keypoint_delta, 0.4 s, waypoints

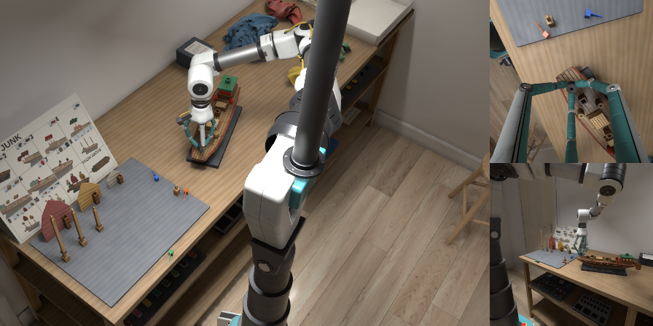R -85 1410 1284, -1 100 0, -17 -1 99, 17, tips 0 -15 199, 13 8 199, -12 7 199. Base. Camera 1524, 3 76 65, 100 -5 0

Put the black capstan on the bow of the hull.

R500513500497499514502499485t500504499i494495498m506497498 B500500500
